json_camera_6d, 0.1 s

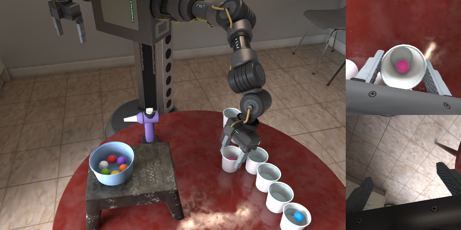R -381 -300 1037, 0 77 64, 85 34 -40, 110. L 188 136 898, -23 82 53, -46 -57 68, 66. Camera 734, 0 -77 -64
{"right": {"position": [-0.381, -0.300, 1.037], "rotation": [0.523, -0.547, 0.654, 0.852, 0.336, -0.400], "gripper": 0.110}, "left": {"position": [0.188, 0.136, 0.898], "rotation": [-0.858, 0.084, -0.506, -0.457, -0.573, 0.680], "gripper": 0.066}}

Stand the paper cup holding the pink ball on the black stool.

{"right": {"position": [-0.381, -0.300, 1.037], "rotation": [0.523, -0.547, 0.654, 0.852, 0.336, -0.400], "gripper": 0.110}, "left": {"position": [0.189, 0.136, 0.898], "rotation": [-0.859, 0.085, -0.506, -0.457, -0.573, 0.680], "gripper": 0.057}}
